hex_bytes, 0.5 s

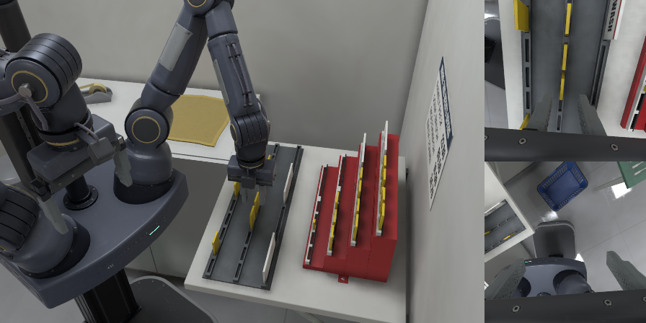R -251 502 496, 0 100 0, -64 0 -77, 110. L -20 868 843, 0 100 0, 97 0 -24, 34. Base. Camera 978, -4 66 75, 100 6 0

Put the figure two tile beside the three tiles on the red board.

8008008008008008000007FC7B98EB800800800B18800800800
